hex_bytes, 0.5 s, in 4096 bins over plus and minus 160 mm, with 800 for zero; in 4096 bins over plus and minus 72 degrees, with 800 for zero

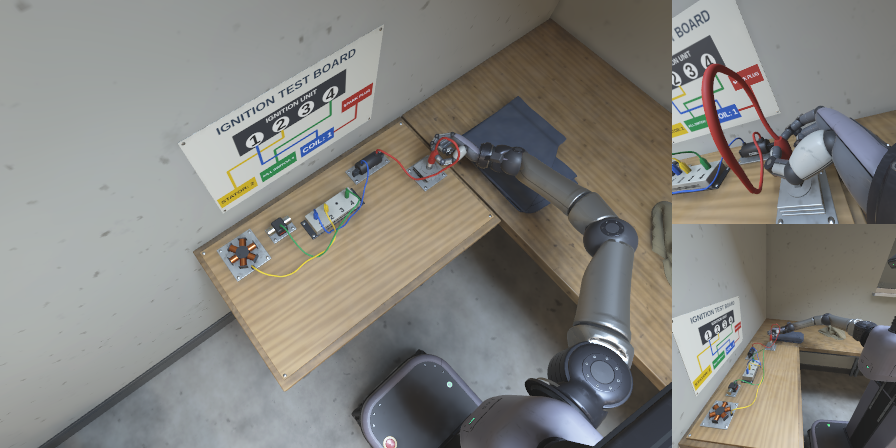R 255 911 558, -91 31 -28, -32 -9 94, 7, tips 17 25 91, 15 51 92, 5 38 53, -8 36 47. Base. Camera 1015, 1 93 37, 100 -1 0

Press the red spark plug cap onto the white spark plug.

7217DD84A810808808FFF80180E7F48007F37F3800800800800800800800800800
